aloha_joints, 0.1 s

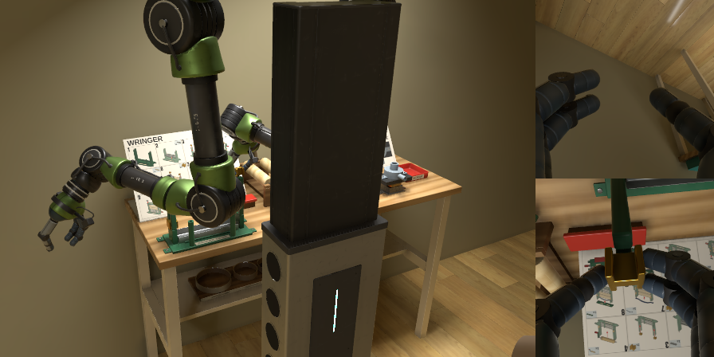R joints -34 0 107 -47 -104 -60, 492 -72 225, 44 4 -90, -3 100 3, 24, tips 0 -20 145, 12 21 146, -12 21 147. L joints 35 -15 114 -45 -77 -89, 333 503 182, 23 25 -94, -47 87 12, 40, tips 0 29 145, 12 -28 146, -12 -28 146. Torso joints 820. Base. Camera -869 536 840, 81 -43 -40, -46 -89 1
[0.613, -0.258, 1.984, -0.787, -1.343, -1.553, 0.32, 0.000, 0.029, 0.145, 0.012, -0.028, 0.146, -0.012, -0.028, 0.146, -0.598, -0.008, 1.868, -0.820, -1.822, -1.053, 0.19, 0.000, -0.020, 0.145, 0.012, 0.021, 0.146, -0.012, 0.021, 0.147, 0.820, 0.000, 0.000, 0.000]

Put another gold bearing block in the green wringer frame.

[0.613, -0.259, 1.984, -0.787, -1.343, -1.553, 0.32, 0.000, 0.029, 0.145, 0.012, -0.028, 0.146, -0.012, -0.027, 0.146, -0.599, -0.011, 1.852, -0.816, -1.809, -1.039, 0.07, 0.000, -0.007, 0.140, 0.012, 0.009, 0.142, -0.012, 0.009, 0.143, 0.820, 0.000, 0.000, 0.000]
